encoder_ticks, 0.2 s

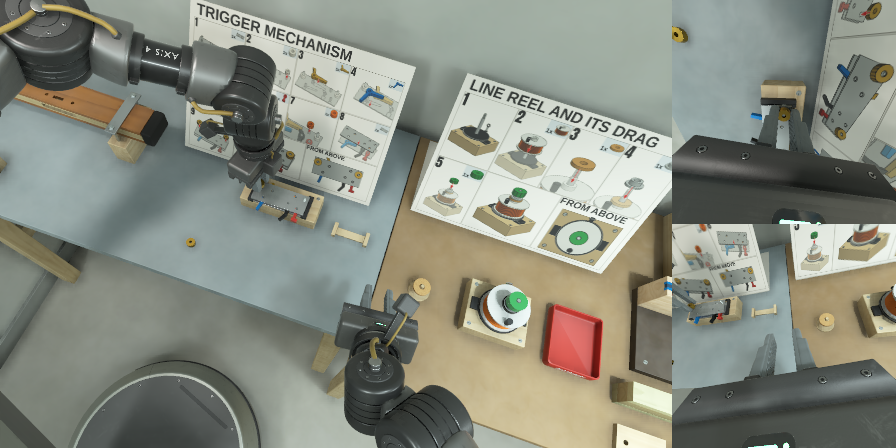R joints 72 56 -97 127 -25 -46 -77, 538 -221 146, 69 32 -65, 42 -91 0, 24. L joints 88 4 -113 63 -68 9 69, 603 98 67, 0 0 -100, 99 14 0, 16. Torso joints 830. Base. Camera 309 -231 843, 37 18 -91, 61 -79 9
2872,2690,945,3489,1758,1522,1169,24,3052,2095,762,2761,1269,2151,2829,16,830,0,0,2048

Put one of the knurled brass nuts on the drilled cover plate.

2872,2690,945,3488,1758,1523,1169,24,3076,2091,706,2785,1318,2183,2563,11,830,0,0,2048
